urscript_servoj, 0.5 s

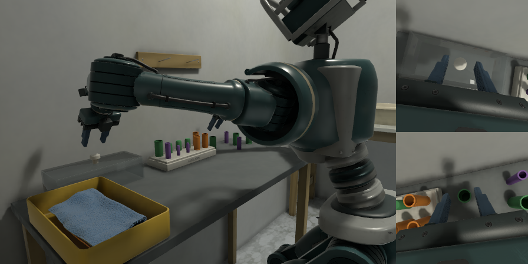R joints 86 48 -85 100 -120 71 54, 592 -223 112, 57 0 -82, 2 -100 1, 47. L joints 113 65 -113 96 -100 58 36, 581 375 157, 57 1 -82, 1 -100 0, 50. Torso joints 289. Base. Camera -237 741 345, 68 -70 -20, -72 -69 -2
servoj([1.5040, 0.8402, -1.4845, 1.7429, -2.0952, 1.2450, 0.9435]) # right
rq_move(145) # right
servoj([1.9780, 1.1291, -1.9642, 1.6698, -1.7417, 1.0161, 0.6203]) # left
rq_move(138) # left
set_torso([0.289])
set_base([0.000, 0.000, 0.0000])

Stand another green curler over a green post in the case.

servoj([1.4738, 0.8185, -1.4973, 1.7030, -2.1204, 1.2156, 0.9380]) # right
set_base([0.000, 0.000, -0.0001])
